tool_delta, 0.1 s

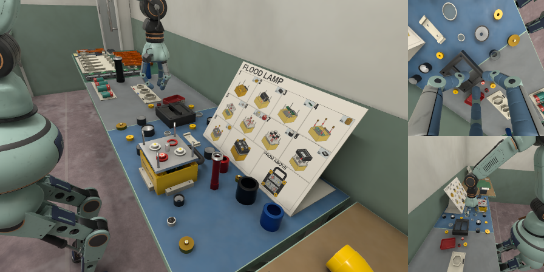R -156 295 807, 0 100 -1, -80 0 60, 28, tips 0 -23 147, 19 11 147, -19 11 147. Base. Camera 459, 3 53 84, 100 -5 0

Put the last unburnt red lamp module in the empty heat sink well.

R464541540499500468501t500501500i499500500m500500500
